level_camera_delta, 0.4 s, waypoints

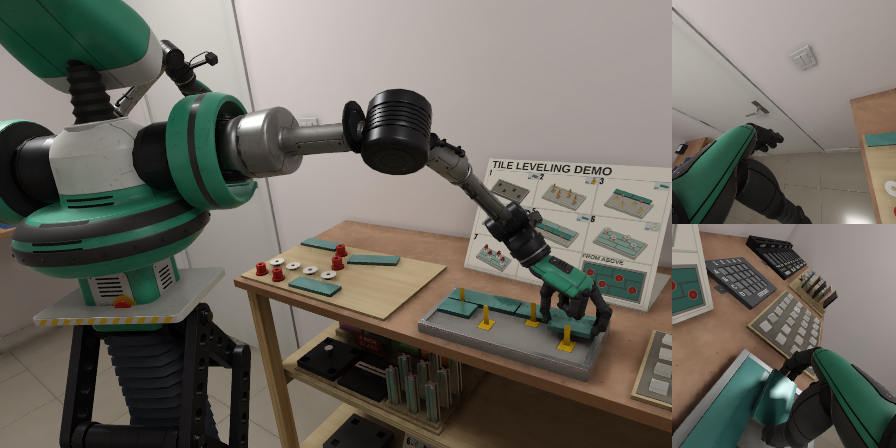R 373 508 744, 3 100 -4, 78 -5 -62, 67, tips 15 3 124, 24 86 125, 6 86 125, -10 42 56, -22 41 51. L -380 117 1342, 0 100 0, -18 0 -98, 96, tips 15 12 123, 21 -106 124, 4 -106 125, -13 -107 122, -28 -104 102. Base. Camera 1412, -4 33 94, 99 13 0

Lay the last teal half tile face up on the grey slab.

R495504496500500500485t501519500i500491500m499491498r500499501l501499500 L500500500500500500500 B500500501
